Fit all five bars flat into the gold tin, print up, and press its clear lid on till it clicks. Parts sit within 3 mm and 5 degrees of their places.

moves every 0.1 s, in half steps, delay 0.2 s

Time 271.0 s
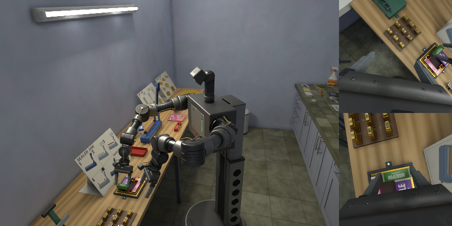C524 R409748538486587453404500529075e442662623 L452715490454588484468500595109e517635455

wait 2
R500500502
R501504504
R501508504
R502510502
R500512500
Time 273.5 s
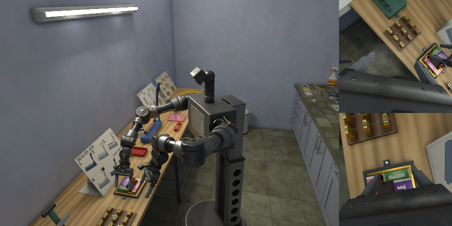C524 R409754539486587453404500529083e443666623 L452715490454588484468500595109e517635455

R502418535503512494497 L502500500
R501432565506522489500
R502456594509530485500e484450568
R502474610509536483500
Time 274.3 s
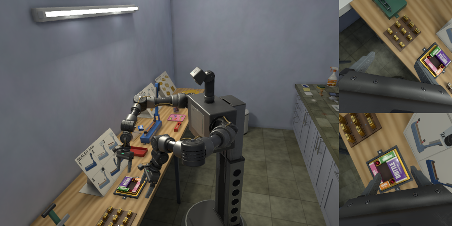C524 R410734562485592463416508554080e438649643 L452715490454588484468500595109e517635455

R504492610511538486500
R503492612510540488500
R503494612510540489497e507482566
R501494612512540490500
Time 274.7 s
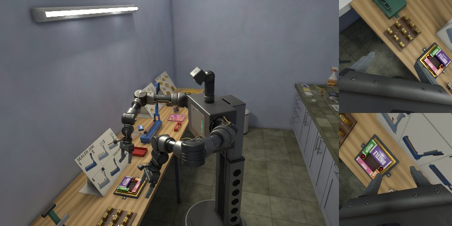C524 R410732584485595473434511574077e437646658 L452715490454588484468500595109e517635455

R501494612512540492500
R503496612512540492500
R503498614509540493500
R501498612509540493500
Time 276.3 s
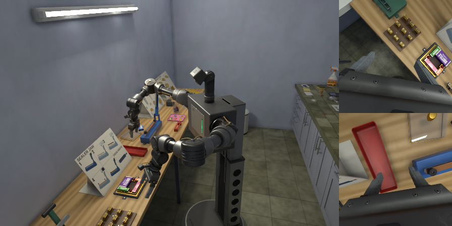C524 R413731673487598515539491591071e454640707 L452715490454588484468500595109e517635455

R504506610511538508500
R501508612511540510500e530512538
R501510612510540512500e531510536
R501512612512538512500
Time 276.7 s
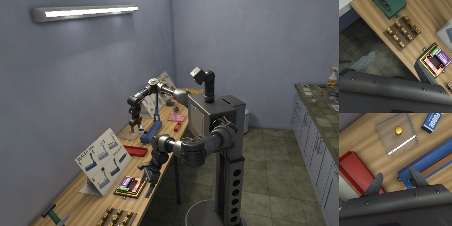C524 R413732695488596525563488576071e461643717 L452715490454588484468500595109e517635455

R501514612512536512500
R503518614512538514500
R501522614511538516500
R501528616511536516500
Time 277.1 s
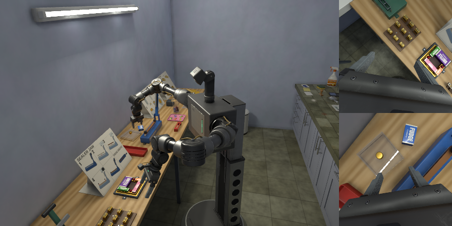C524 R413734718489593535582489556071e467646723 L452715490454588484468500595109e517635455

R499536613511534516500
R498546599510528516500
R498552583508522513500e509540510
R497548556505512509500e505536505
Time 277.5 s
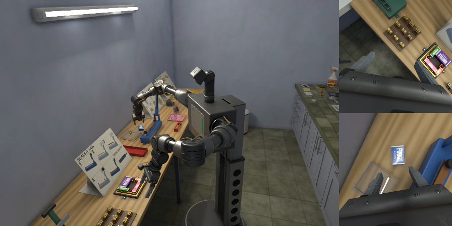C524 R414740741489589545595495532071e471651728 L452715490454588484468500595109e517635455

R497538530501506504500
R497520508
R500508500
hold
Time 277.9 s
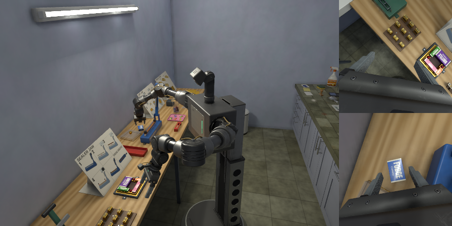C524 R413749754489587549598500521071e472658729 L452715490454588484468500595109e517635455

hold
hold
R497518508502500500495
R496536513502500500490e495526493
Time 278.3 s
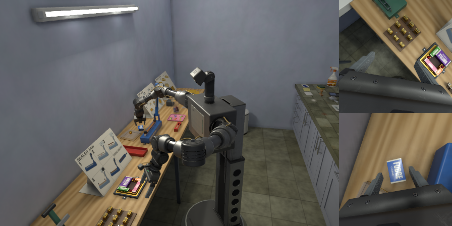C524 R413750754489587549598500521071e472658729 L452715490454588484468500595109e517635455

R495542515
R497534516
R497520508
hold
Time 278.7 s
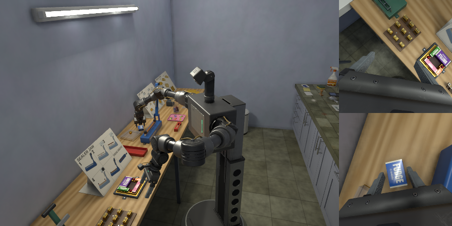C524 R413757756489586550598500521061e471662728 L452715490454588484468500595109e517635455

hold
R500498500500500500481
hold
R500500500
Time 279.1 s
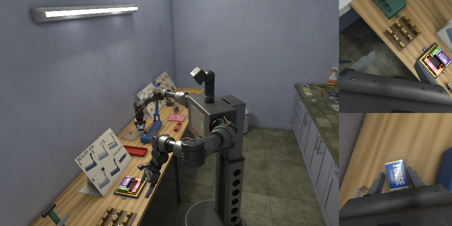C524 R412758757489586550598500521061e470663727 L452715490454588484468500595109e517635455

hold
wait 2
R502476500
R502450500500500500490
R500416498
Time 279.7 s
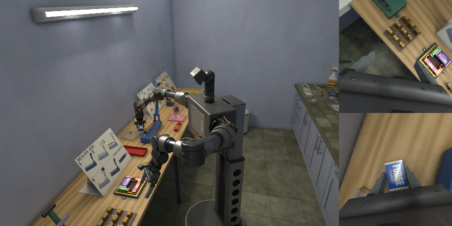C524 R412758757489586550598500521050e470663727 L452715490454588484468500595109e517635455

R501398494498496498500
R501400472495484493500
R503420448492474487500
R505446432491466482500
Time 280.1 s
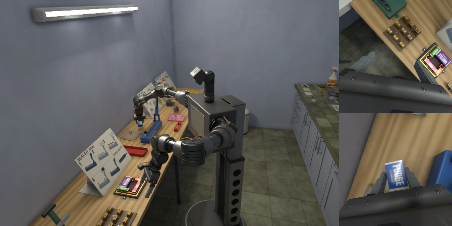C524 R413744757489586549597500523050e474658731 L452715490454588484468500595109e517635455

R504462428489464482500
R504476428489462484500e498482498
R504480426489460484500e497476495
R506484426489460484500e493476493
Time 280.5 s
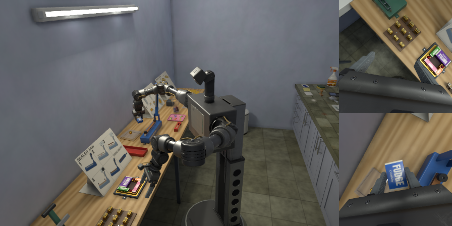C524 R413731745488590541590493543050e477653732 L452715490454588484468500595109e517635455

R506486426488460486500e497482495
R506490426488460488500e495488495
R504492426489460490500e495492495
R505492424489460490500e491492492
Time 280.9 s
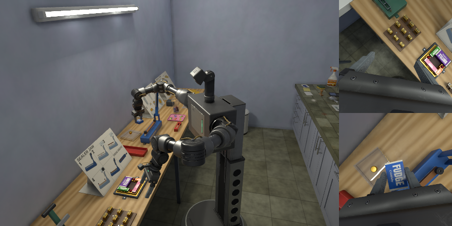C524 R414728730488594531574488566050e476649731 L452715490454588484468500595109e517635455

R505492420489458490500e489486490
R506492414489458492500e488482488
R507494410489458494500e486480486
R506496406487460494500
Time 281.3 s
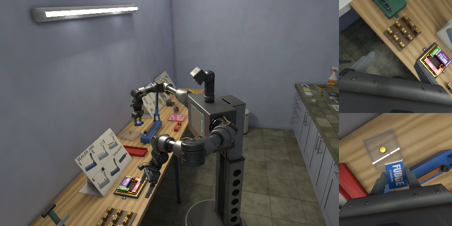C524 R415726715487597520552489585050e474647730 L452715490454588484468501595109e517635455

R506496404487460496500
R505496399488458498500
R506498393488458498500
R507498388490458498500
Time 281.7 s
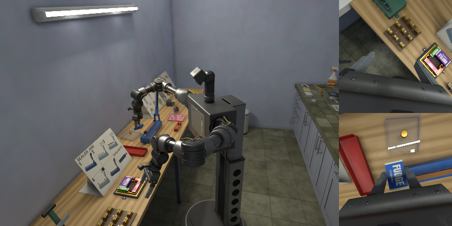C524 R416726696487599509525495597050e471644727 L452715490454588484468500595109e517635455

R507498384490458500500e466486464
R508500382489458502500e464486460
R507500375487458504500e461490453
R507502371487460504500
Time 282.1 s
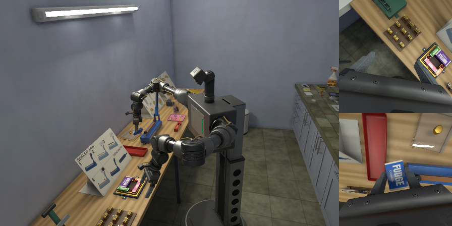C524 R417725674486599498496501600050e464642720 L452715490454588484468500595109e517635455

R506502369489460504500
R505504371489462506500
R506504369489462506500
R507504371490464509500
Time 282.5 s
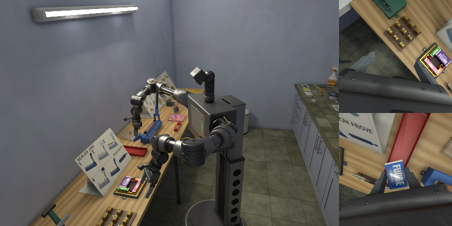C524 R419726649486598487468508594050e456641710 L452715490454588484468501595109e517635455

R507504371490464509500
R507506371490466509500
R505506371490468511500
R505506371490468511500e469510410
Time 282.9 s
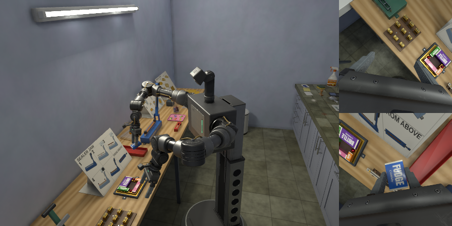C524 R420727623486596477444511582050e447642695 L452715490454588484468501595109e517635455

R505508373490468512500e474508413
R505510373490468512500
R507514373492468513500
R507516373491468515500
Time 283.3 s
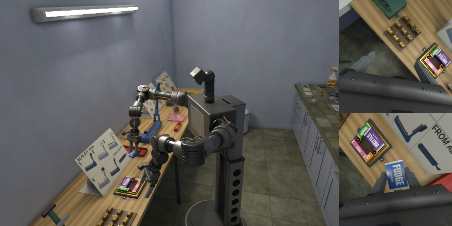C524 R421728597485593468426512566050e440644677 L452715490454588484468500595109e517635455

R505520373491468515500
R505528375491470515500
R506536381491472515500e501532409
R505550399491476515500
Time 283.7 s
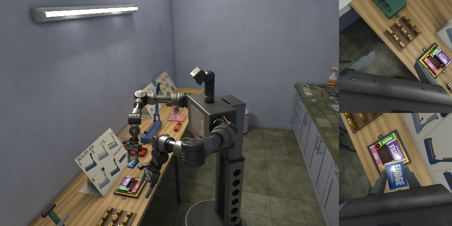C524 R422732572485590459412507547050e437649658 L452715490454588484468500595109e517635455

R501560421494480513500
R499558455495488507500
R499544484497496504500
R498524502
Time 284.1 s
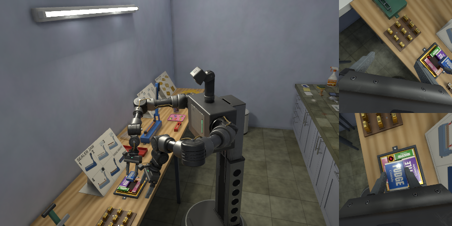C524 R423742550485587452405501531050e438657641 L452715490454588484468500595109e517635455

hold
hold
hold
hold
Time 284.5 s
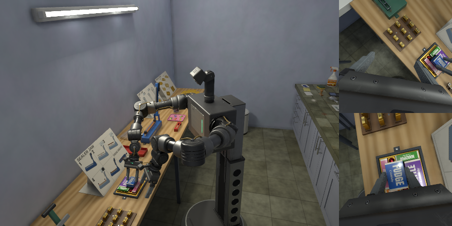C524 R423748548485586451404500529050e438662639 L452715490454588484468500595109e517635455

hold
hold
hold
hold
R496502501
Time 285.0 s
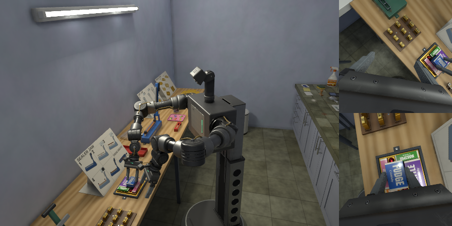C524 R423748548485586451404500529050e438662639 L452715490454588484468500595109e517635455

R494504501
R496508501
R500510500
R500512500
R500510500
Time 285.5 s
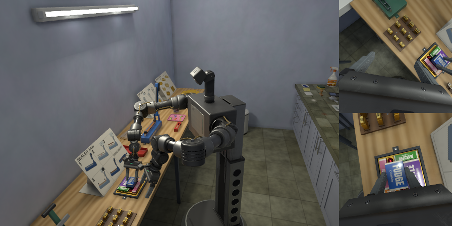C524 R422748548485586451404500529050e438662639 L452715490454588484468500595109e517635455

R500510500
R500510500
R500512500
R500512500
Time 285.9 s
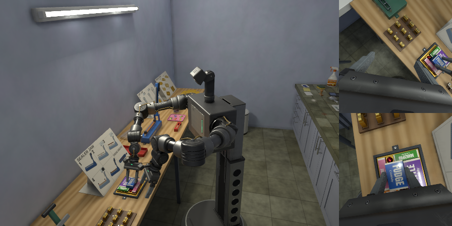C524 R422751548485586451404500529050e438664638 L452715490454588484468500595109e517635455

R502512500
R502510500
hold
hold
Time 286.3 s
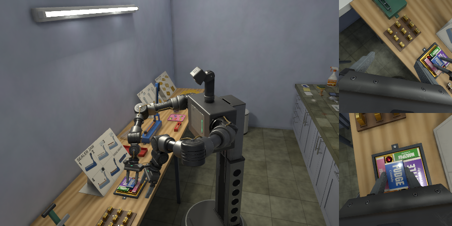C524 R422753548485586451404500529050e439666638 L452715490454588484468500595109e517635455

hold
R500498500500500500510
R500498500500500500508
hold
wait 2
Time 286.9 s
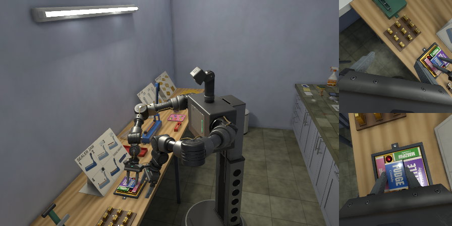C524 R422754548485586451404500529052e439666638 L452715490454588484468500595109e517635455

hold
R500478500
R499456508500502498500
R495448540503512494500
R491458576508524491500
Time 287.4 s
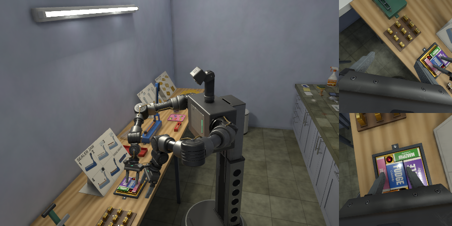C524 R422751548485586451404500529058e439666638 L452715490454588484468500595109e517635455

R486470605510532489500
R484480619510536489500e493468578
R483490625510540489500e499472581 Le500498500
R483492625510540489497e503474582
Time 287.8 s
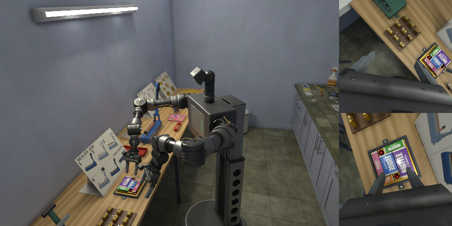C524 R420743564482589458411503545058e437658648 L452715490454588484468500595109e517635455

R485494623510540489500
R483490625510540491497
R483494625509542493500
R483494625509542493500
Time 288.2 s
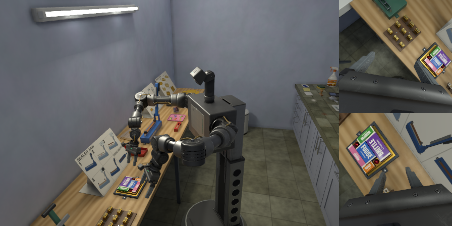C524 R417742588478592469427506568055e437653664 L452715490454588484468500595109e517635455

R483496625509542495500
R483498623509540497500e521488570
R483498623508540499500e525484571
R483498623506540499500
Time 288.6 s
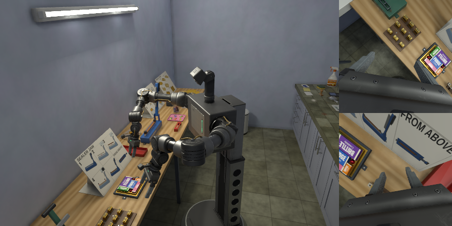C524 R414740613474595481449504586055e440651680 L452715490454588484468500595109e517635455

R485500625506542499500
R485502623506542501500
R483504623506542503500
R483506623505542505500e534500561
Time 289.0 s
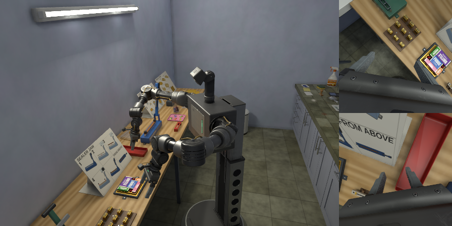C524 R411740638471595493476500597055e446649695 L452715490454588484468500595109e517635455

R483506623505540507500
R483506623505540507500
R483508625505542509500
R481508623504540511500
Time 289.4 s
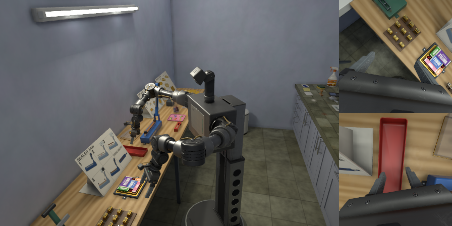C524 R407741663467594504504497600055e453650708 L452715490454588484468500595109e517635455

R483508625504540511500
R481508625504540511500e538508541
R481508625504540513500e538510539
R478508620502536514500e536510537
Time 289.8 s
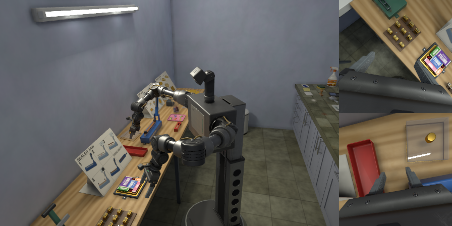C524 R404743688464592516532496595055e462653719 L452715490454588484468500595109e517635455

R479508612502534514500
R477508598502528512500
R480504572503520509500
R482500546501510506500
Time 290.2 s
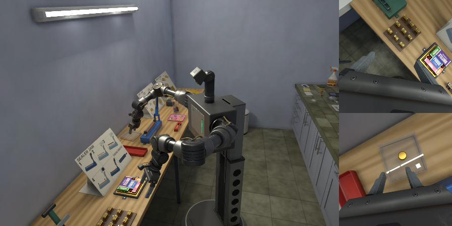C524 R400745712461588527555499583055e469655726 L452715490454588484468500595109e517635455

R488498522
R497498508500502502500
hold
hold
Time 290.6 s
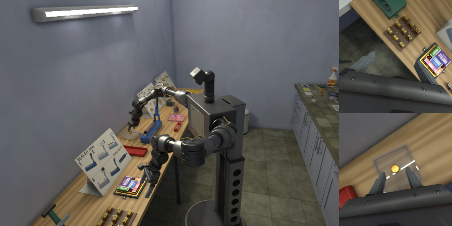C524 R397745720460587530561500579055e471656728 L452715490454588484468500595109e517635455

hold
R491524505502500500494
R482544509502498500488
R480552511
R485540508
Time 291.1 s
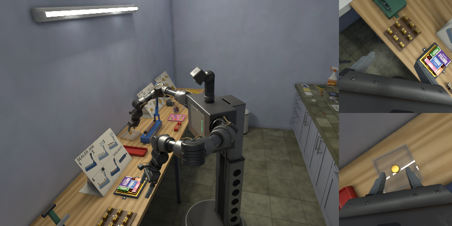C524 R396746720460586530561500579055e470657728 L452715490454588484468500595109e517635455

R493522505
R500506502
hold
R500500500500500500474
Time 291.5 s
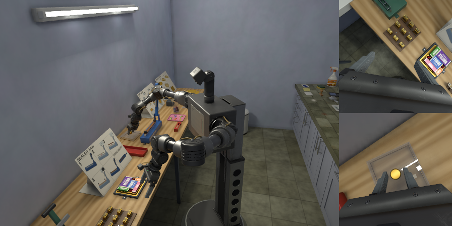C524 R393755722460586531561500579043e467660725 L452715490454588484468500595109e517635455

hold
R500500500
hold
hold
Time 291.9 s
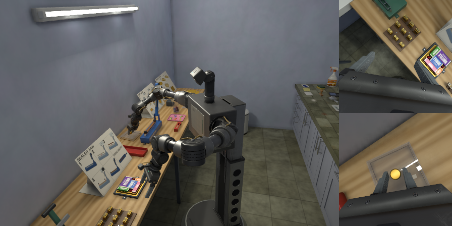C524 R393755722460586531561500580031e467660725 L452715490454588484468500595109e517635455

hold
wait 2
R500478500
R500452500
R500420498e514464513
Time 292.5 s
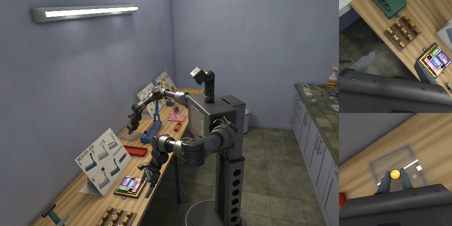C524 R393755722460586531561500580027e467660725 L452715490454588484468500595109e517635455

R502402498
R503390494
R508388487500498498500
R520398465501490494500
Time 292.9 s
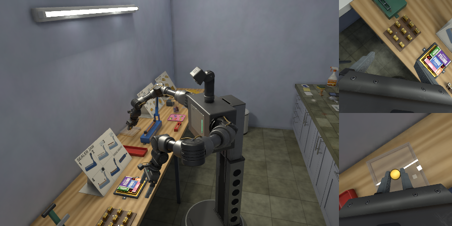C524 R393741722460586530560500580027e470655727 L452715490454588484468500595109e517635455

R536412441499484492500
R550434421500478490500e506470501
R556450410500474490500e503462496
R561464401500470490500e494456487
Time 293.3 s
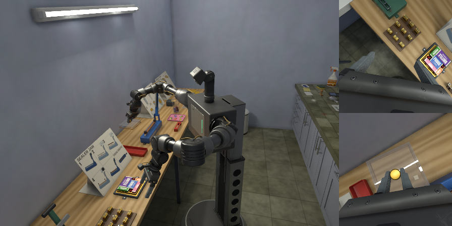C524 R397721716460587528555499583027e473648729 L452715490454588484468501595109e517635455

R564474399498470489500e494452485
R564482395498470489500e489452480
R564486397498470489500e484458475
R564490397498468489500e478466472
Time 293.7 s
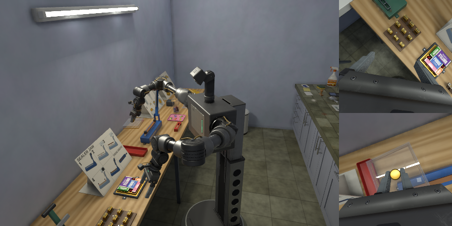C524 R409713697461590520538496592027e473640728 L452715490454588484468500595109e517635455

R563494393495466491500e475468465
R559496390495466491500e469466456
R555496388495466493500e467452444
R548496386497466493500e461450433
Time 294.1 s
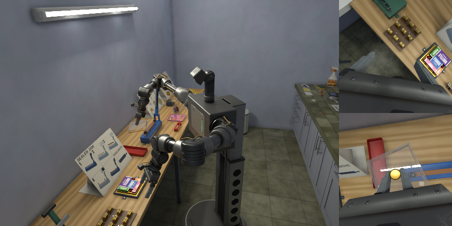C524 R421710677463592510517496598027e469633723 L452715490454588484468500595109e517635455

R542496383497466495500e458458426
R537500378497464495500e453470419
R528500379494464497500e457474418
R521502378494464497500e456484413
